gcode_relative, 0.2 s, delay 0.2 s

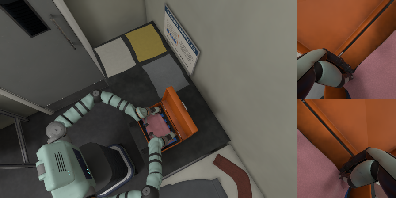R 641 -126 59, 17 -1 -98, 98 -7 17, 0, tips 14 39 102, 19 47 105, 4 45 103. L 654 63 59, 17 -1 -98, -98 6 -17, 0, tips 13 -41 102, 19 -47 106, 3 -45 105. Base. Camera 494 -236 1319, 12 31 -94, 84 -53 -7

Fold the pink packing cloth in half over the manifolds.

T1 G91 G1 X-1.2 Y-0.1 Z3.1 A0.0 B0.0 C0.0 S30.6
T1 M100 (thumb) 0.1 -10.0 1.1
T1 M100 (index) -0.4 7.4 0.6
T1 M100 (middle) 0.2 5.5 0.4
T2 G91 G1 X-0.5 Y0.8 Z3.6 A-0.4 B-0.3 C0.0 S29.9
T2 M100 (thumb) 0.3 10.3 1.2
T2 M100 (index) 0.3 -7.1 1.3
T2 M100 (middle) 0.2 -5.7 0.8
